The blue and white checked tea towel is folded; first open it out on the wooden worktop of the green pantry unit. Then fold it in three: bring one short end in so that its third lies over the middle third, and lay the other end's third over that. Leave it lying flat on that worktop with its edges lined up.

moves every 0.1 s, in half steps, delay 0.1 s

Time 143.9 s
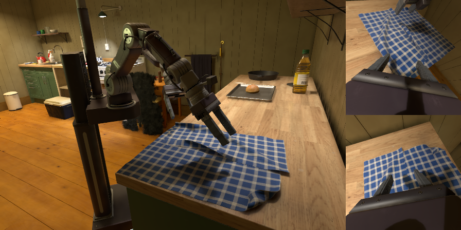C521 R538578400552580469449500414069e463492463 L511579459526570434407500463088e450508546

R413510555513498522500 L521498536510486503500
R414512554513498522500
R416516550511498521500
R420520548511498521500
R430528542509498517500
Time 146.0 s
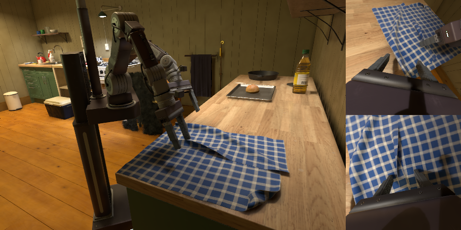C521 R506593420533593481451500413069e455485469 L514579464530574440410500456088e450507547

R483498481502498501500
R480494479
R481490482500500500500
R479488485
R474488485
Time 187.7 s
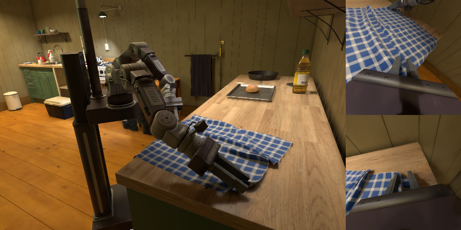C521 R544592359575552460453500412041e465527437 L498593456511559420401500487020e453514544

R496498491506532510509
R497498486507528509500
R497496482503522507500
R500494481
R500496484
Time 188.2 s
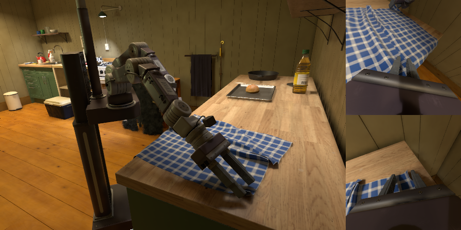C521 R544591354561559447435499424050e470526440 L498593456511559420401500487020e453514544

R500498488500502500500
R499498490
hold
hold
hold
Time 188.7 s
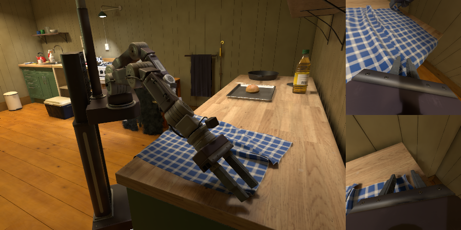C521 R544592352561559447434499424050e470529439 L498593456511559420401500487020e453514544

R500500500497492493496
R501502498494484487500
R500502496490482485494
R501500494491482488500
R499500497492488493494
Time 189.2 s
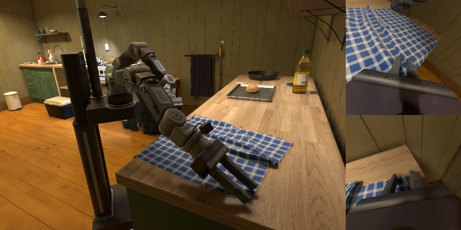C521 R545592350572550452444500417042e467535435 L498593456511559420401500487020e453514544

R499498502
hold
R500498504500500500494
hold
R498498503501500498494
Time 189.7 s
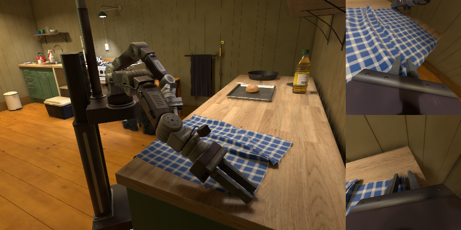C521 R545592350573549453446500416030e466536435 L498593456511559420401500487020e453514544

hold
R498498503500500500494
hold
R498498503500500500494
hold
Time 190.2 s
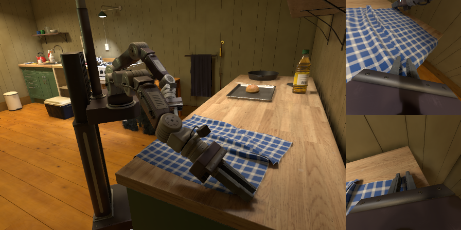C521 R545592350574548453446500416012e466536435 L498593456511559420401500487020e453514544

R498498503500500500496
hold
R498498503500500500497
hold
hold
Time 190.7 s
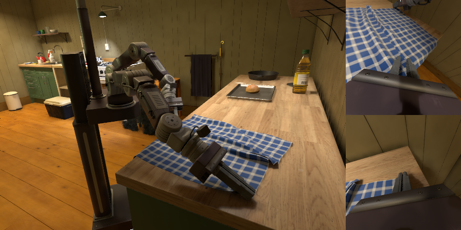C521 R545592350574549453446501416002e466536435 L498593456511559420401500487020e453514544

hold
R501488498498504499497
R503480490495510497500
R502476485496514495500 L496502502
R500476481496516495504 L497502501
R503476479494518494500 L494502499
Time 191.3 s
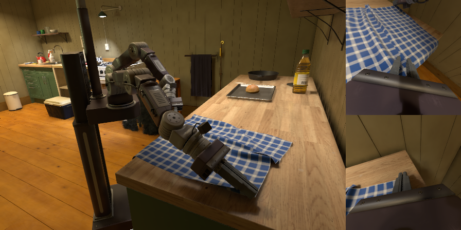C521 R546588347570545445439500421002e468534436 L498593456511559420401500487020e453514544

R504480477492516493500 L493502496
R504484477492514493500 L491502495
R503486479493514491500 L491502495
R502488480492514493500 L491502495
R500492484494514494500 L491502495
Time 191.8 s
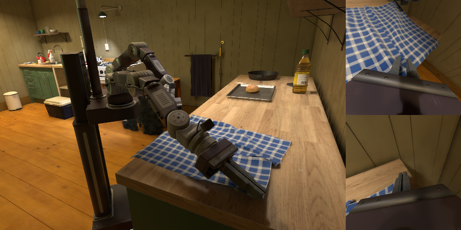C521 R547585340565538434429500430002e470538437 L497593454511559420401500487020e452514544

R499494490494510494500 L492502498
R499498495495506497500 L494502499
R498498499497504498500
L495502501
hold
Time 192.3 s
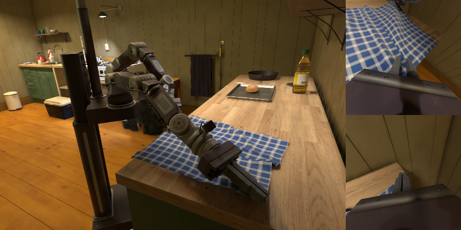C521 R547584338562534429425500434002e472540437 L496593453511559420401500487020e452514543

hold
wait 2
L498486503500500500510
L504472505500498500500
L525462505500490500500
L546462504497482501500
